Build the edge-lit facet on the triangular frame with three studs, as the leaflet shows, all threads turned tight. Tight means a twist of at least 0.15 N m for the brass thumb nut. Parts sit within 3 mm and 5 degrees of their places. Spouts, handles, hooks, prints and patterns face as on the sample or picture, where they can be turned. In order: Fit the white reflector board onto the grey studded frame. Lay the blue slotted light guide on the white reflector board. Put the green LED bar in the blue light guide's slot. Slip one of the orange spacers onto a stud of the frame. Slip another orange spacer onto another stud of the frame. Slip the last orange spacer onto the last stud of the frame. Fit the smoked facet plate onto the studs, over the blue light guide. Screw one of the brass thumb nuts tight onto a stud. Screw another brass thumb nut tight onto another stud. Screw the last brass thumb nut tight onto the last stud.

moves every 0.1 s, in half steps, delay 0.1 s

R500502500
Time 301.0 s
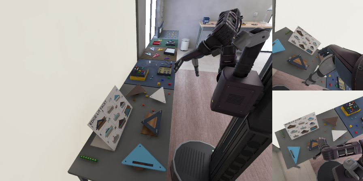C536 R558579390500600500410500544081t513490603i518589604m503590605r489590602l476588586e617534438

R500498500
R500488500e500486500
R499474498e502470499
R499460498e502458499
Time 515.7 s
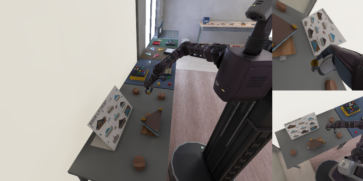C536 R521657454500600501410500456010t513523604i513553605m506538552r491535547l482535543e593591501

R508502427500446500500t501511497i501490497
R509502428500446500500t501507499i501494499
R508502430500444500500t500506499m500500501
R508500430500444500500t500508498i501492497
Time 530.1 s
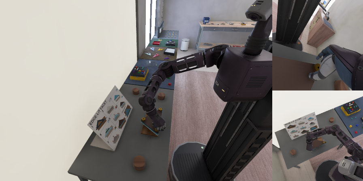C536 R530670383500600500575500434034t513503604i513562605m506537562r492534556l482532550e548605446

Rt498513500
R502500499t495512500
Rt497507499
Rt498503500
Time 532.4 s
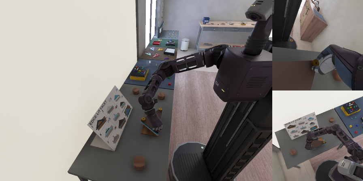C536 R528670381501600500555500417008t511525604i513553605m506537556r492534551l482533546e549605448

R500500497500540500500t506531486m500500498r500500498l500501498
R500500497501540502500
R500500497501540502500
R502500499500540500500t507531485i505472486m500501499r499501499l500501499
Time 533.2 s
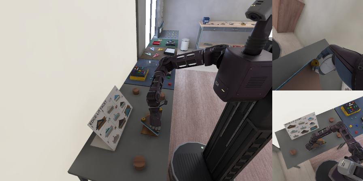C536 R528670381500600500502500400008t509525604i514553605m506538553r491535548l482535543e551602459

R502500499500540500500
R502500499500540500500
R502500499500540500500
R500500497500540500500
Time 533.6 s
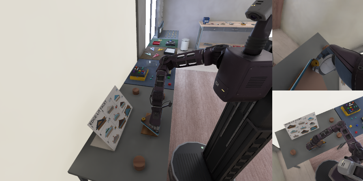C536 R528670381500600500475500403008t509525604i514553605m506538553r491536547l482535543e552601461

R500500497500540500500t512531485r500501500
R500500497500532500500
R500500497501520502500
R500500497501514502500e501504502
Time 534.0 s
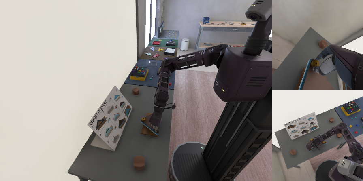C536 R528670381500600500453500412008t508525604i514552605m506538553r492536547l482535543e555607463

R502500499500514500500t513532485i504473487
R502500499500514500500
R502500499500514500500t514532485
R500500497500514500500
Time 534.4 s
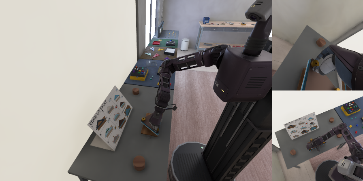C536 R528670381500600500445500416008t508525604i514553605m506538553r492536547l482535543e556609464

R500500497502514499500
R500500497502514499500t514532484i504474487
R503500497501514502500
R503500497501514502500
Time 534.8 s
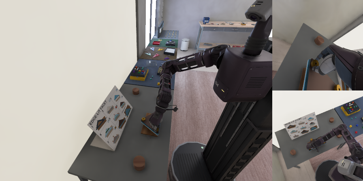C536 R528670382501600500438501422008t510525604i514553605m506538553r492536547l482535543e557611463

R503500497500514500500
R502500496500514500500
R502500496500514500500t514532484
R500500497500514500500
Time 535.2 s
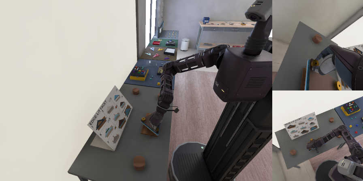C536 R528670382500600500431500428008t510525604i514553605m506538553r492536547l482535543e559613463

R500500497500514500500
R502500496500516500500
R502500496500516500500
R502502499500500500500
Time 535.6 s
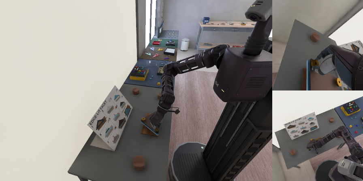C536 R528670382501600500424500435008t511524604i514553605m506538553r492536547l482535543e559615462

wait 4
Rt513531486i504474488
R500500497t507516495i501487496
Rt500499500i500501500
Rt500498500i500502500
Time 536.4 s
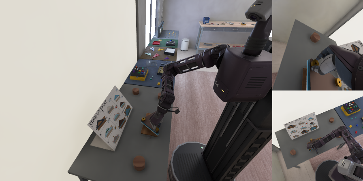C536 R528670382501600500426501433009t512524604i514553605m506538553r492536547l482535543e560615462

R502498499t500496500i500504500
R502486499t501489499i500511500m500499503r500499502l500499501
R502468499i499511500m500500505r500498503l500499503
R502442499t501494500i499506500r500498506l501498504
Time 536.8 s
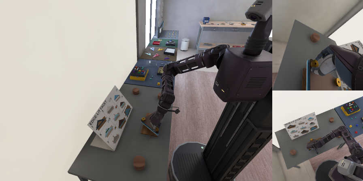C536 R528669382501600500425500434017t512519604i514558605m506538553r492536547l482535543e559615462

R502422499t500499500m499500505l500499504
R502414499m499499504
R502420499t500501500m500499504r500500502l500500502e478450506
R502442499t500501500r500500502e483458505
